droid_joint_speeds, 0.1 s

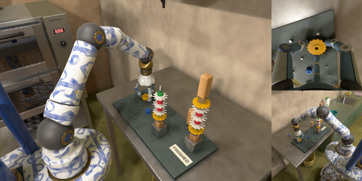R joints -31 40 -14 89 12 53 58, 543 189 37, 0 0 -100, 70 -71 0, 52, tips 0 -35 146, 29 17 146, -29 17 146. Torso joints 571. Base. Camera 94 -488 661, 40 71 -58, 85 -52 -5

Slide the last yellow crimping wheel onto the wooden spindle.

[-0.01, -0.08, -0.02, -0.04, -0.02, 0.12, 0.02, 0.74, 0.000, 0.000, 0.000, 0.000, 0.000, 0.000, 0.000, 0.000, 0.000, 0.000, 0.000, 0.000, 0.00]
